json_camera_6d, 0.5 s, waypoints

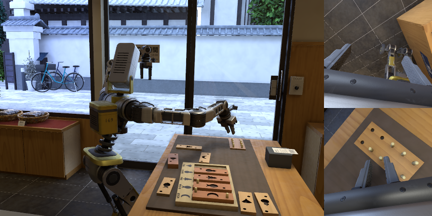R 425 146 1759, 38 77 51, 67 15 -73, 26. L -124 -230 2171, -2 98 19, 55 17 -82, 110. Base. Camera 1403, 2 -98 -19
{"right": {"position": [0.425, 0.146, 1.759], "rotation": [0.641, -0.617, 0.457, 0.668, 0.153, -0.729], "gripper": 0.026}, "left": {"position": [-0.124, -0.230, 2.171], "rotation": [0.833, -0.091, 0.545, 0.553, 0.167, -0.817], "gripper": 0.110}, "base": [0.000, 0.000, 0.000]}

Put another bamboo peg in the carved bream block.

{"right": {"position": [0.445, 0.180, 1.812], "rotation": [0.653, -0.605, 0.456, 0.657, 0.152, -0.738], "gripper": 0.026}, "left": {"position": [-0.124, -0.230, 2.171], "rotation": [0.833, -0.090, 0.546, 0.553, 0.165, -0.817], "gripper": 0.110}, "base": [0.000, 0.000, 0.000]}
